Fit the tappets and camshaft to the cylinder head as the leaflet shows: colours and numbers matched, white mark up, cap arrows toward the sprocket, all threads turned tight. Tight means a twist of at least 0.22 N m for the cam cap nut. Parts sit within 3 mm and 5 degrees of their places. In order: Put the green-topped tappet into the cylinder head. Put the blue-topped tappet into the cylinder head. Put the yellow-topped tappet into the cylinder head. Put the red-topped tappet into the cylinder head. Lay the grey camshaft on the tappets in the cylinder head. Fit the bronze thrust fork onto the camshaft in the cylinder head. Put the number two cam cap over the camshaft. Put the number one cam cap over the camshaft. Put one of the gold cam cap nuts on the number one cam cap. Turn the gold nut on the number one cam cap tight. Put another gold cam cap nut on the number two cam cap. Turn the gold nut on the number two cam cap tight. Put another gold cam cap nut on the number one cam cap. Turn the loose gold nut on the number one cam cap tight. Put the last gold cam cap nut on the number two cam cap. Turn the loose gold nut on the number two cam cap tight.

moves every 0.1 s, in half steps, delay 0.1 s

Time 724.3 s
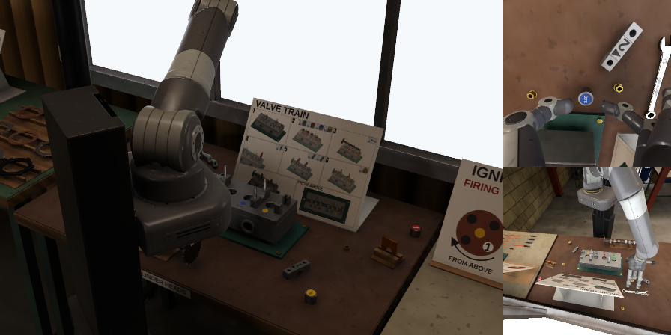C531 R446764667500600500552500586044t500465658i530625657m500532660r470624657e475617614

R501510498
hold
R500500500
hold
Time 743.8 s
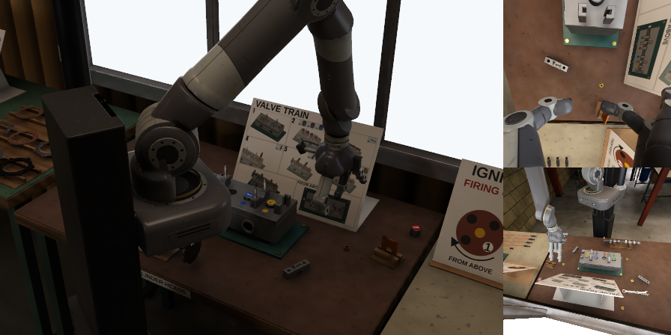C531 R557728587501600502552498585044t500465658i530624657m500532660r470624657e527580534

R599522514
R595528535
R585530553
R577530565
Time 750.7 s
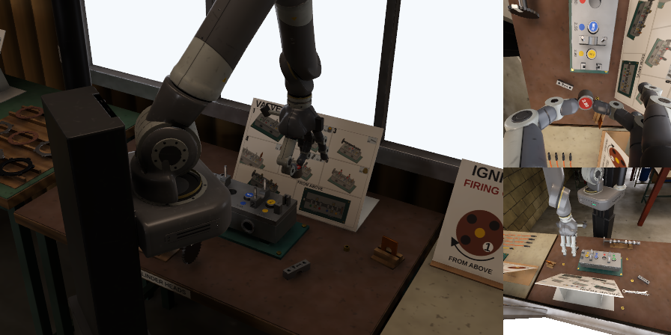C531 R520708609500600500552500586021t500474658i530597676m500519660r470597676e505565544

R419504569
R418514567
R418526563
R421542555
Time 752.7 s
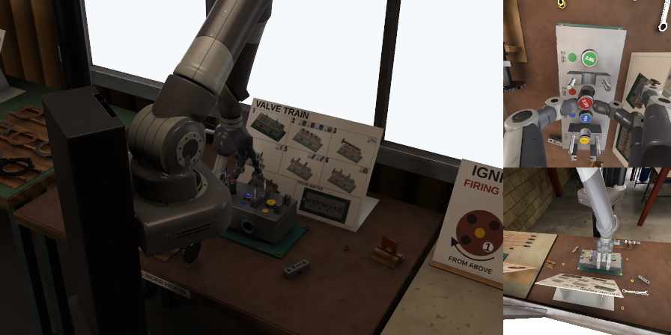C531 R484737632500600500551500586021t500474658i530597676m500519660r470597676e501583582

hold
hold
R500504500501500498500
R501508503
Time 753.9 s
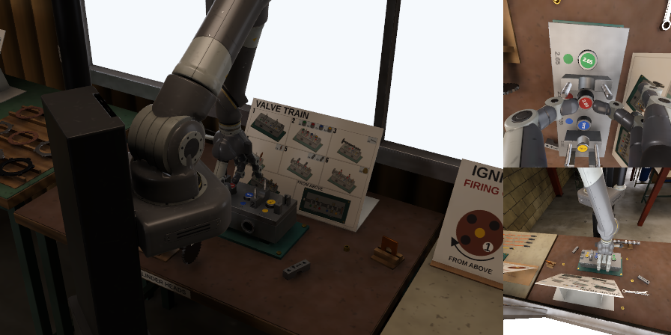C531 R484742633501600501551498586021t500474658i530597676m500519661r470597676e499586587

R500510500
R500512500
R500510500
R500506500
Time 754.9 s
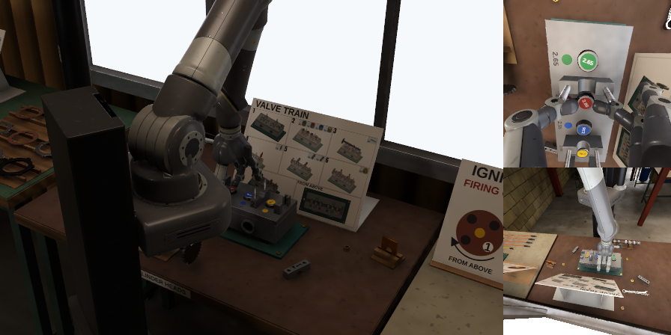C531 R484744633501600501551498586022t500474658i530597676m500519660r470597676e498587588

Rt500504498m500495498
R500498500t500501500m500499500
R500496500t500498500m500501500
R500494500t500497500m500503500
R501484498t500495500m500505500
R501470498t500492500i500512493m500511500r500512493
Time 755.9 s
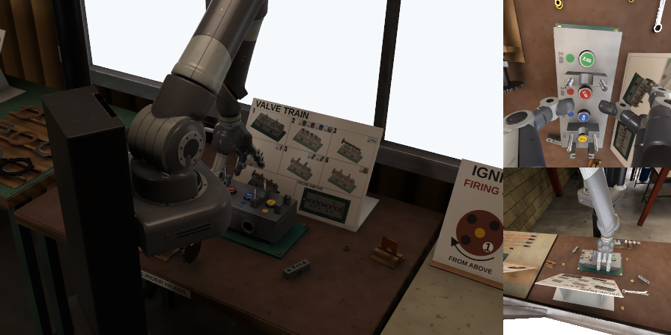C531 R484730633502600502551498586040t500467658i530615665m500530661r470615665e498578579

R498448499i500509493r500509493
R498460499i500505496r500505496
R500478500t500501500i500502498r500502498
hold
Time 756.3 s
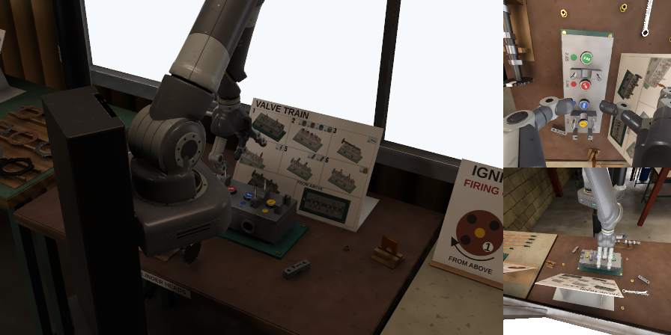C531 R484722633502600502551498586041t500467658i530624657m500531661r470624657e497574573

hold
Ri500503497r500503497
hold
Rt500493507m500507506
Rt500477517m500525517
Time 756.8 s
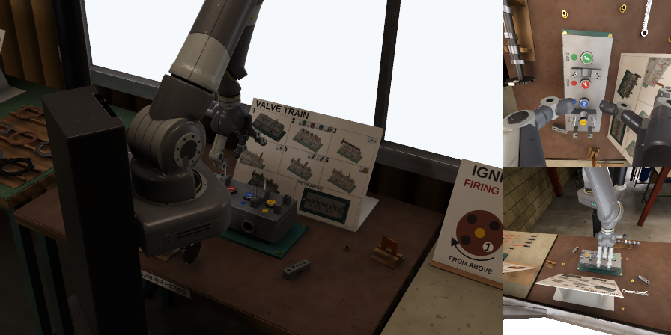C531 R484721633501600501551498586042t500466660i530622659m500532662r470622659e497574573

Rt500456519m500546518
Rt500450511m500550510
Rt500462502
Rt500478497m500516498
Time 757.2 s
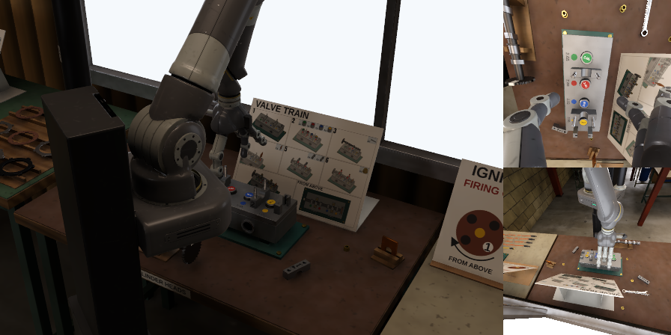C531 R484721633501600501551498586147t500416678i530622659m500586679r470622659e497574573

hold
hold
R488488492t500503500i500502498m500496500r500502498
R472478484t500512500m500488500
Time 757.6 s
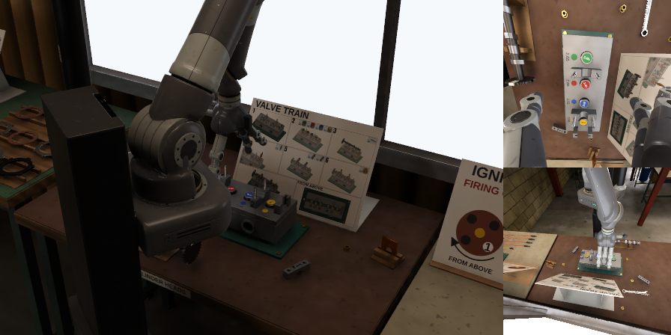C531 R483720632501600501551498586152t500408676i530622659m500589678r470622659e496573572

R449482468t500512500
R428492456t500510499i500503497m500490499r500503497
R415502447t500508499m500489499e459480496
R408508443497500501500t500507500m500489500
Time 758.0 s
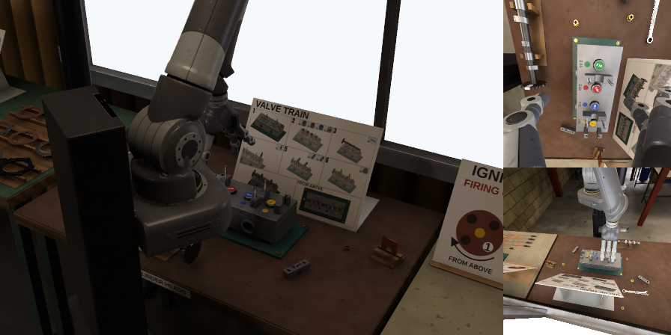C531 R471718625502600502551498586132t500421676i530621660m500576678r470621660e488568570

R408512443t500506500m500488500
R408518443499500502500t500507500m500487500
R410526444t500507500m500488500
R413532446499500502500t500508500m500488500
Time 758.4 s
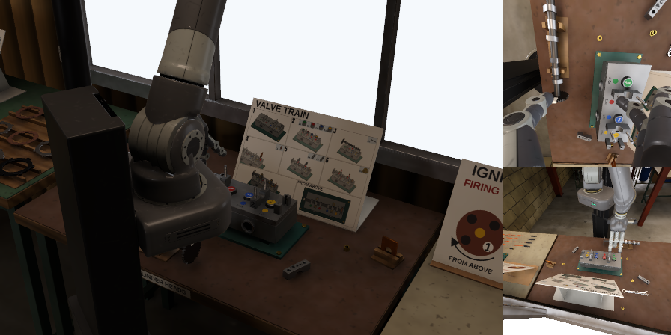C531 R451722612501600501552499586109t500429676i530621660m500561678r470621660e475566574

R423538453t500508500m500488500
R436542459t500509500m500488500
R450540466499500502500t500509500m500488500
R465536476t500510500m500488500
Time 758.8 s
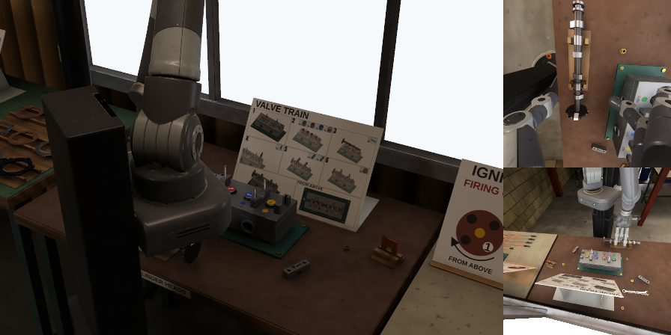C531 R435730602501600500552499586086t500437676i530621660m500547678r470621660e460569581

R481530489t500510500m500489500e464518524
R495526497t500510500m500495500
R500522500t500510500m500495500
R500516500t500511500
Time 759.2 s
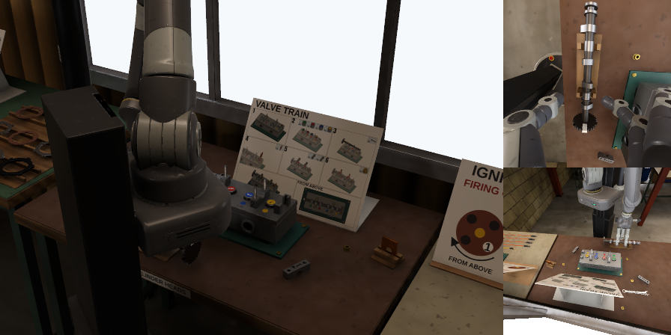C531 R432737600501600500552500585065t500448676i530621660m500536678r470621660e453573586

R500510500t500512500m500498500
R501508498t500512500
Rt500502499i500503497m500495499r500503497
R500502500t500503499i500504496m500499500r500504496
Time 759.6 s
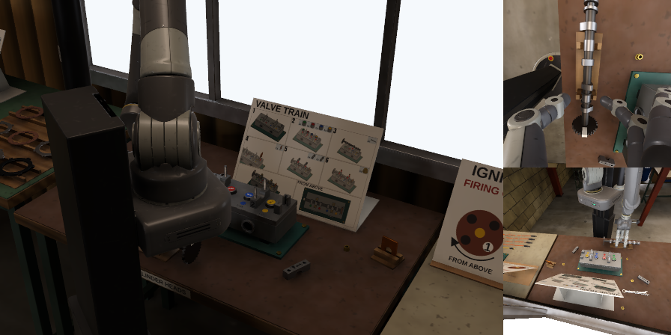C531 R431739600500600500552500586050t500461676i530621661m500534678r470621661e451574587

Rt500503499m500498499
Rt500507499i500502498m500495499r500502498
Rt500501500i500504496m500501500r500504496
Rt500501501i500503497m500503501r500503497
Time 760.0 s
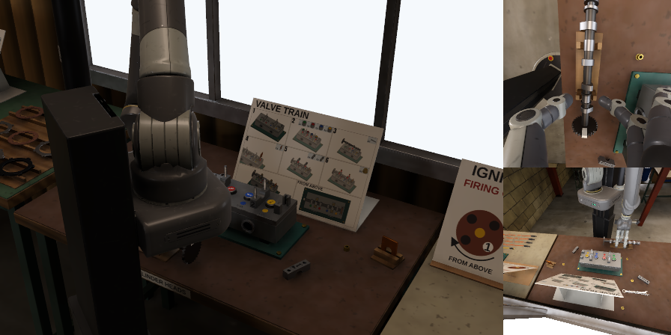C531 R431740600501600500552500586042t500464675i530619662m500529677r470619662e450574588

R500502500i500503497r500503497
R500516500
R499530502i500503497r500503497
R498538503502500501500i500503497r500503497
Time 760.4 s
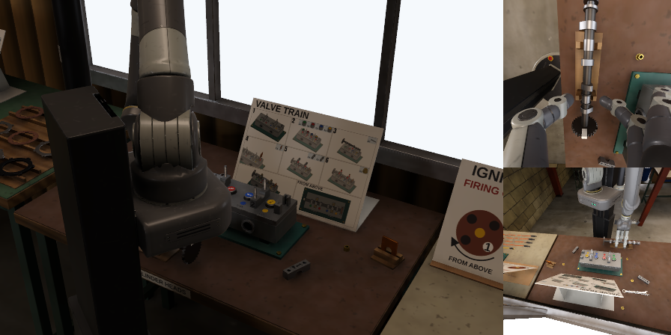C531 R431742600500600500552500585046t500464676i530617663m500533678r470617663e446577590

R498542503
R497542501i500505496r500505496
R499542502
R501540503e420544501
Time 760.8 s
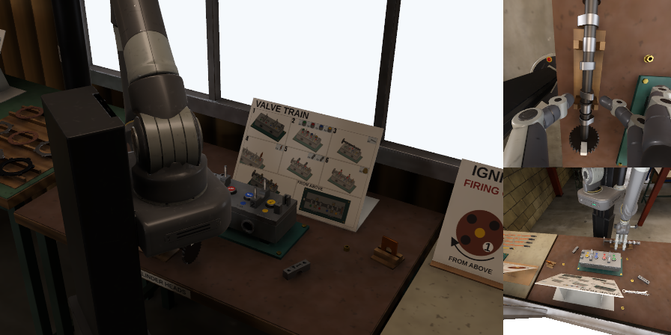C531 R431753600500600500552500586046t500464676i530619662m500533678r470619662e426585592

R501532503i500505496r500505496e441536501
R500520500i500504496r500504496e461524500
Re479510498
Ri500504496r500504496
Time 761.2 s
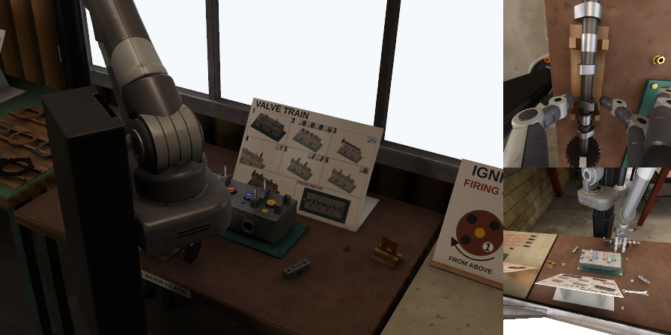C531 R431758601500600500552500585046t500464676i530621660m500533678r470621660e417591592

hold
R500500500
Rt500506500i500504496m500495500r500504496
hold
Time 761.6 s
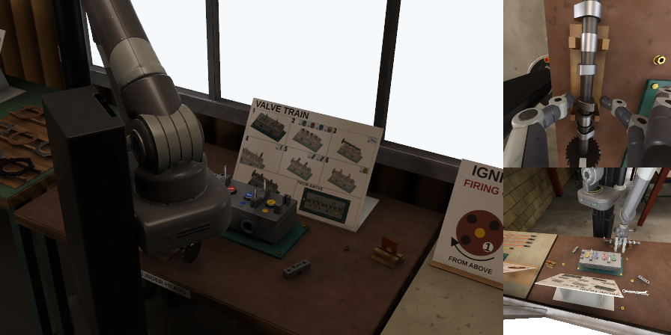C531 R431758601500600500552500586044t500465676i530621660m500532678r470621660e417591592

Rt500506500m500495500
Rt500506500m500495500
Rt500506500i500504496m500495500r500504496
Rt500506500m500495500
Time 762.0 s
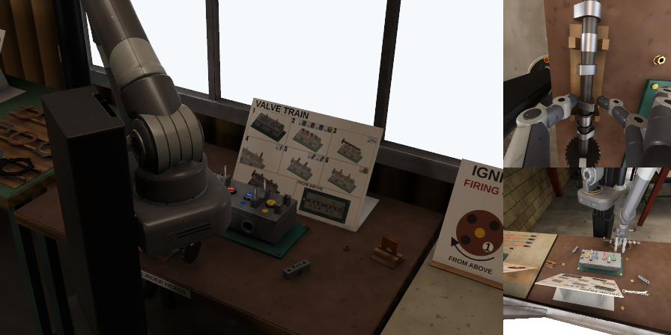C531 R431758601500600500552500586030t500472676i530620661m500525678r470620661e417591592

Rt500501499m500495500
Rt500500499m500495500
Rm500495500
Rt500505499m500495499
Rt500519494i500502498m500477490r500502498
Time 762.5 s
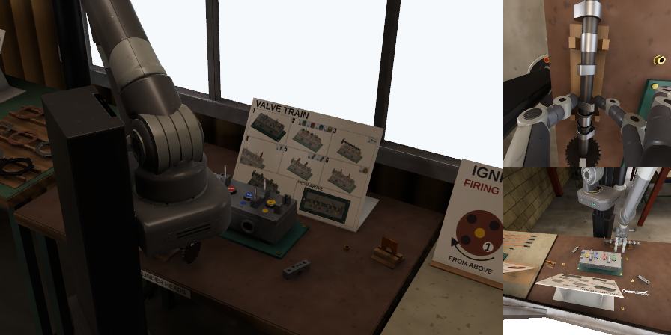C531 R431758601500600501552500586025t500472676i530620661m500520678r470620661e417591592

Rt500531487i500498501m500461478r500498501
R500492500t500535483i500495504m500453471r500495504
R500474500i500494504r500494504
R501458498t500534483i500496503m500452470r500496503e560452490
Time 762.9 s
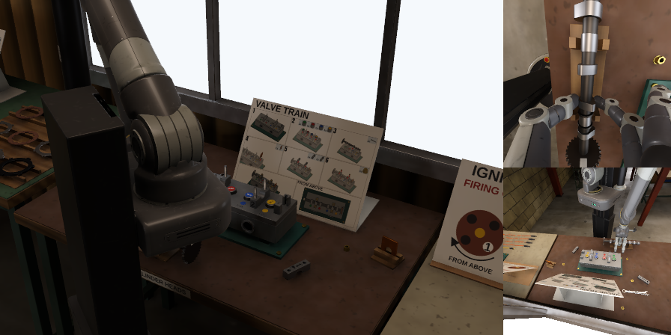C531 R431755601500600500552500586021t500475675i530610669m500520678r470610669e419590592

R501452498i500498501r500498502e573448492
R502448497e621448503
R500452500i500501499e605464502
R504454505r500498501e603470498
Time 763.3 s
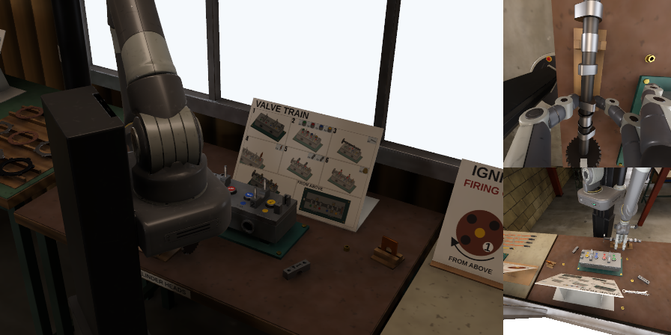C531 R431748601500600500552499586021t500475675i530604672m500520678r470609670e436580591

R504460498r500496502e588478495
R505454496e582478483
R507436504i500504497r500496502e585466464
R513424506r500495503e582458447
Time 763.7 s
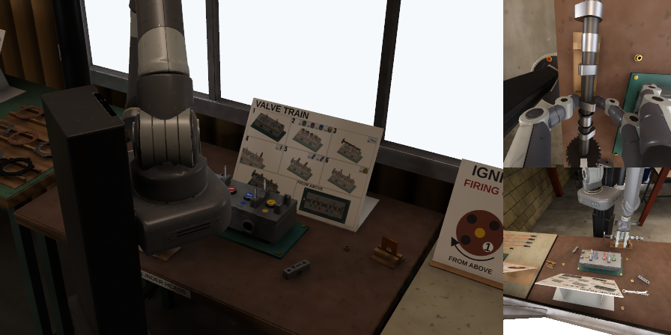C531 R432736602501600501552499586021t500476675i530603673m500520678r470604672e453573587

R518424505499496502500e577462444
R523428509499488502500t500533484i500505497r500496502e576470445
R523442513499478502500e567484458
R518460512496470502500e551498474
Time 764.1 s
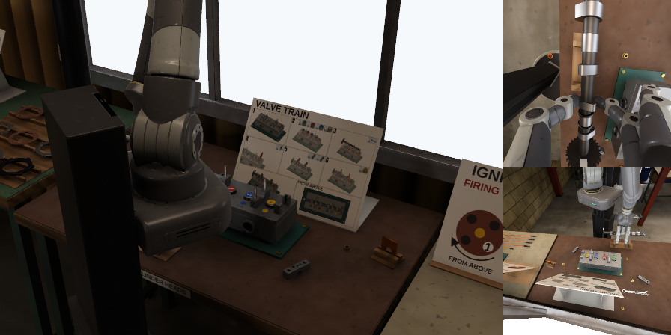C531 R437724604500600501544499590021t500476675i530605672m500520678r470599675e468565576

R513472509496466502500r500498501e540504484
R512474508499464502500e536506486
R514474507499464502500e532504488
R518476510497464501500e528506487
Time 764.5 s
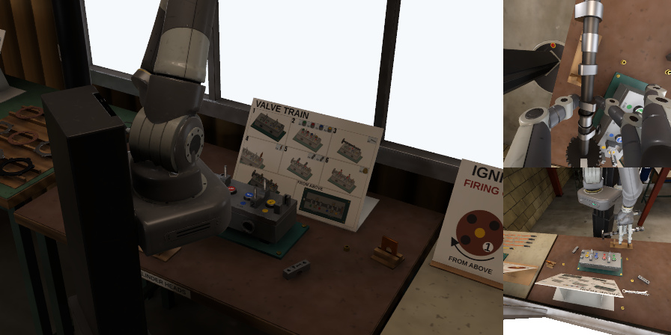C531 R440719606500600498515502599021t500476675i530607671m500520678r470597676e476565573

R517478511497464501500e525508488
R517478511497464501500e525506488
R518478510497464501500e524506490
R520480509497464501500e521504490
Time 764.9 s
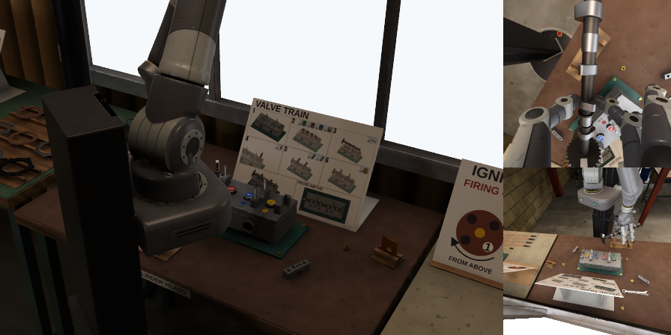C531 R444716609500600496490504599021t500476675i530607671m500520678r470597676e482566571

R519482511500464500500e518504491
R518482512500464500500e517504492
R519482511498464499500e516506494
R519484511498464499500e516508494
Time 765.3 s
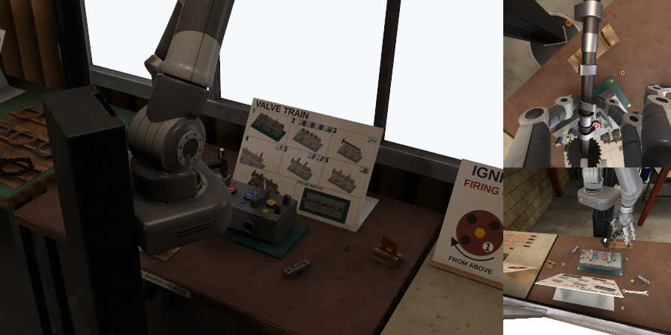C531 R448714611502600495463505593021t500476675i530607671m500520678r470597676e487566570

R521486512498464499500e513508495
R521486512498464499500e512508496
R521486512498464499500e511508498
R521486512498466499500e511508498
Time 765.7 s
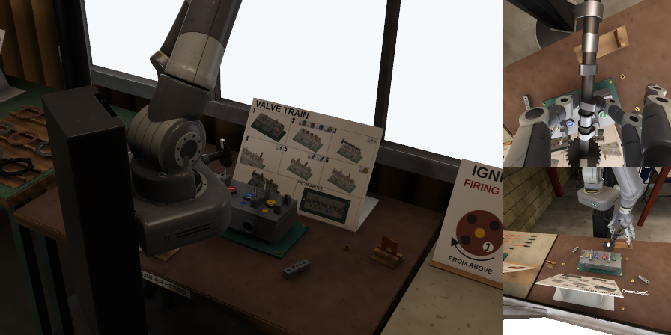C531 R453713614504600494436507576021t500476675i530607671m500520678r470597676e490568569

R521486512498466499500e509506497
R521488512499464497500
R519488511499464497500
R519488511499464497500
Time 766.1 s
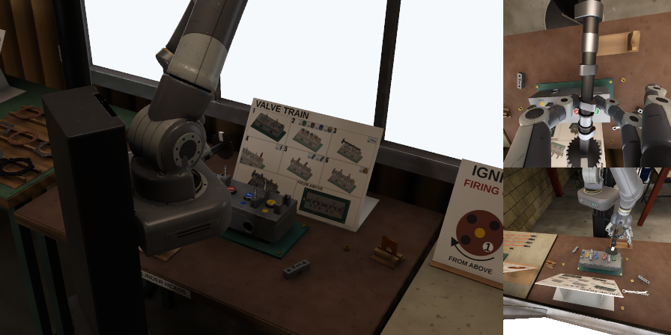C531 R458712617507600495417509556021t500476675i530607671m500520678r470597676e493569569

R516488508500474500500
R508490503500490500500
hold
hold
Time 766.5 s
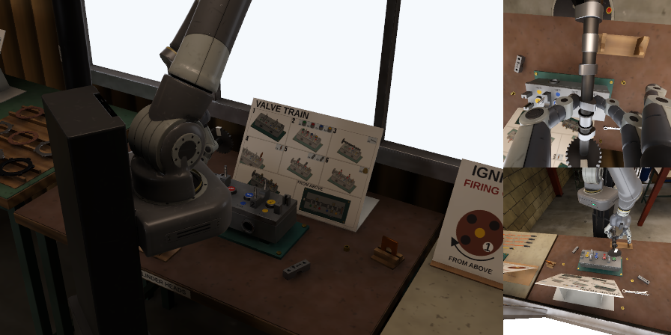C531 R460712618508600495413509549021t500476675i530607671m500520678r470597676e494569569

hold
hold
hold
hold
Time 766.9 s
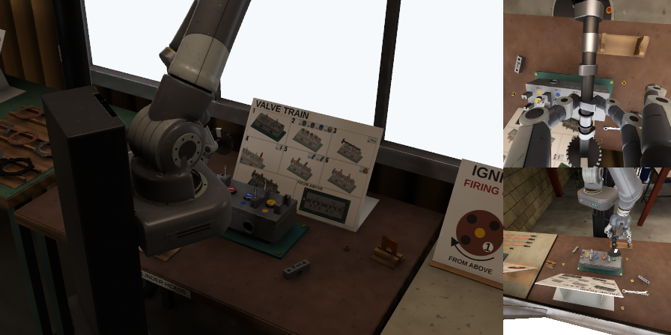C531 R460712618508600495413509549021t500476675i530607671m500520678r470597676e494569569

R499492497
hold
hold
hold
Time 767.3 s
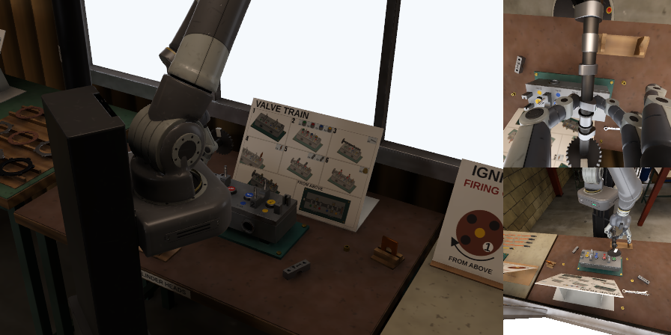C531 R460712618508600495413509549021t500476675i530607671m500520678r470597676e494569569

R508490506498484499500m500451469r500499500
R517490511499468497500
R521490512499464497500
R522490510499464497500t500532485r500498500
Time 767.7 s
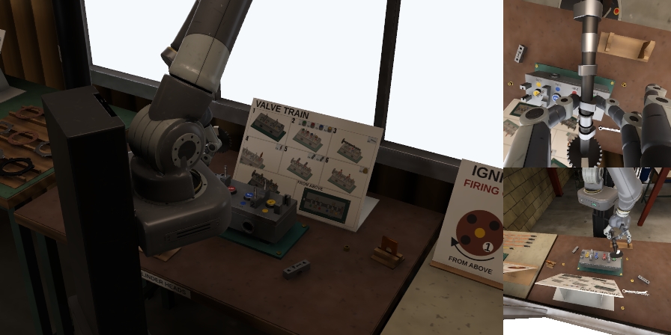C531 R463712620510599496405511528021t500476675i530607671m500520678r470596676e495570569

R521490512501464498500
R521492512501464498500
R519494511499464497500
R519494511499464497500
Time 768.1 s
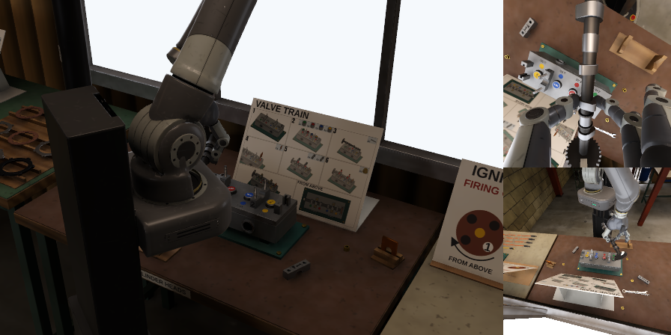C531 R468712622512599499401512504021t500476675i530607671m500520678r470594676e498571568

R519494511499464497500
R521494512502464497500
R519496511502464497500
R520498509501464498500
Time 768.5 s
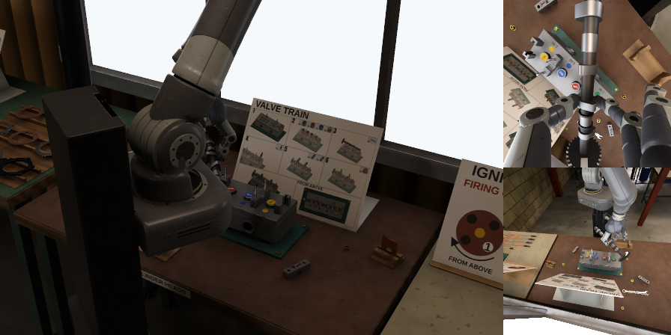C531 R472713625514599503404514477021t500476675i530607671m500520678r470594676e500572568

R520498509501464498500
R520498509502466497500
R518500510502466497500
R518502510501464498500e519514496
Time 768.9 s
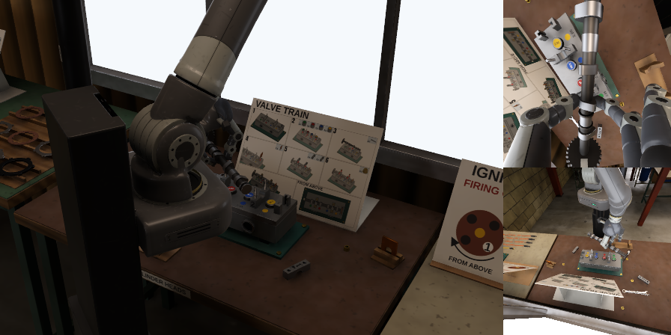C531 R477715628514599508414516451021t500476675i530607671m500520678r470594676e503573567

R518504510501464498500e523514494
R519504508501464498500e516510494
R517504507504464498500e511508495
R514506507504464498500e512510496
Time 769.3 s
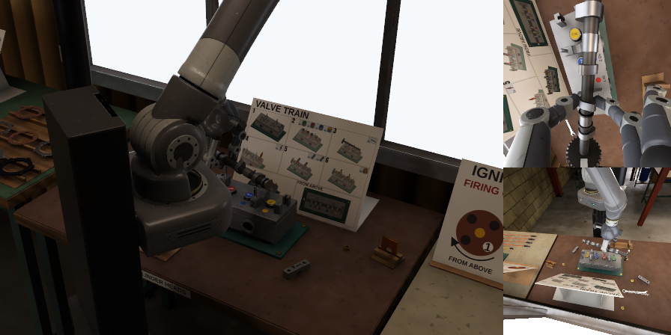C531 R481719630512598513434517427021t500476675i530607671m500520678r470594676e508576566

R515508506501464498500e511510498
R515508506503468499500e511512498
R508510503503480499500m500450468e509512504
R501514498e503512509
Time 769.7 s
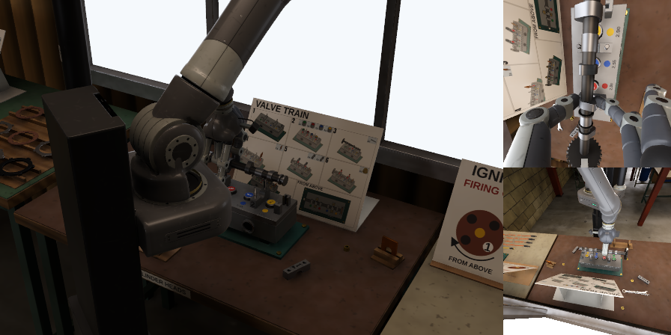C531 R484723632510598515449518416021t500476675i530607671m500520678r470594676e511579567

R499512497e498512513
R499508497e498510511
R498502499e497504505
R499498497e496504502
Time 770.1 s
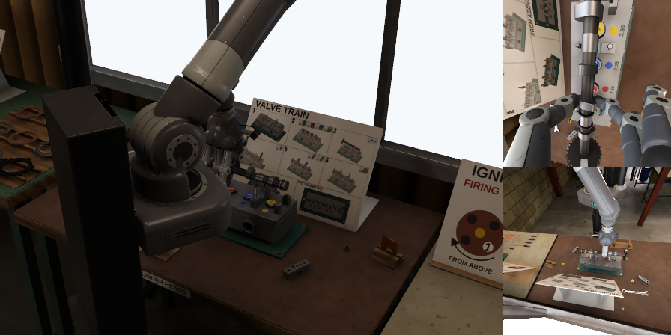C531 R484727632510598516449518416021t500476675i530607671m500520678r470594676e512581570

Re497500501
R498492496
hold
hold
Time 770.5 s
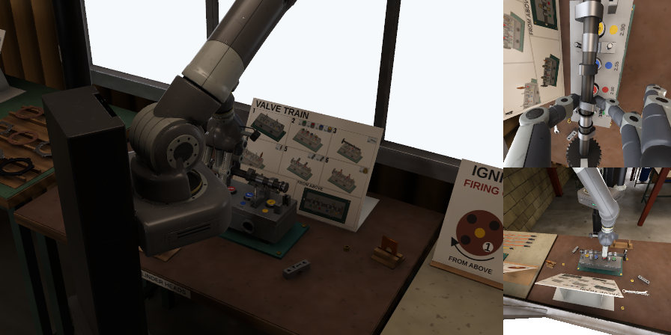C531 R484727632510598516449519416021t500476675i530607671m500520678r470594676e512582570

hold
hold
R501492498499500502500
R500494500493500503500
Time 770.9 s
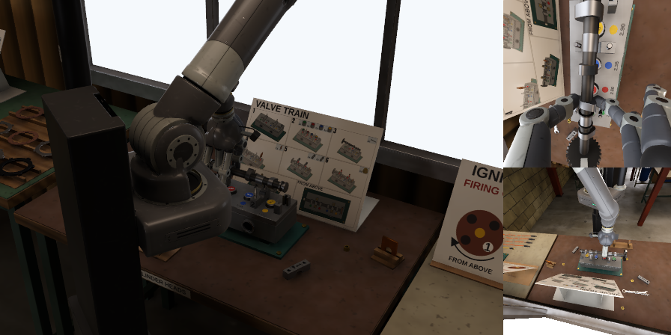C531 R484727632509599515449517416021t500476675i530607671m500520678r470594676e512582570

R500496500489500505500
R499498502487500508500
R500498500486500507500
R500500500486500507500
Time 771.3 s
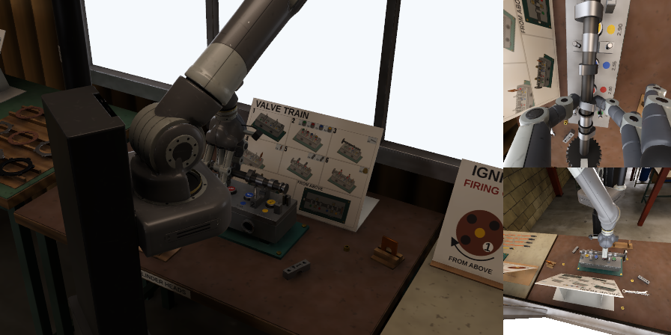C531 R484729632504600504448506415021t500476675i530607671m500520678r470594676e516587572

R500500500488500507500
R500500500488500507500
R498498499488500507500
R497500501492500504500
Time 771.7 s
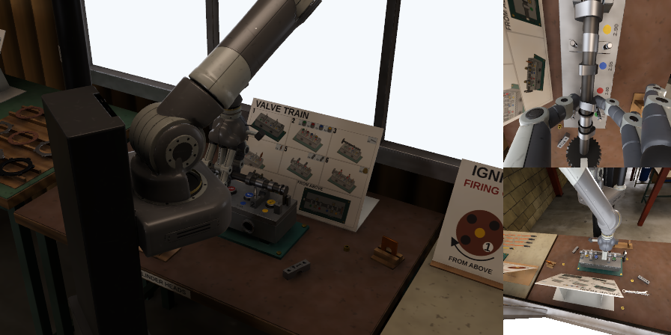C531 R484731632499600495448495414021t500476675i530607671m500520678r470594676e520592574

R498502499
R499502497
R501500498
R500500500
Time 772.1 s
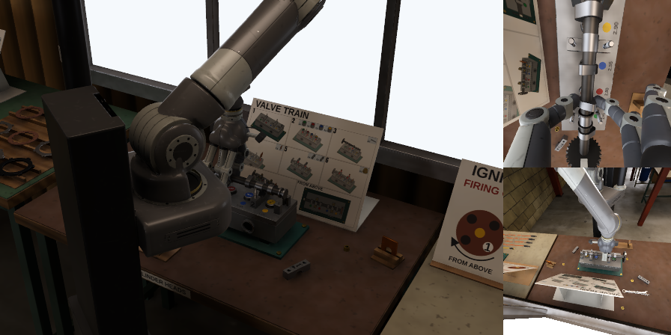C531 R484733632499600495448495414021t500476675i530607671m500520678r470594676e520594575

R500502500
R499502497
R499500497
R500500500
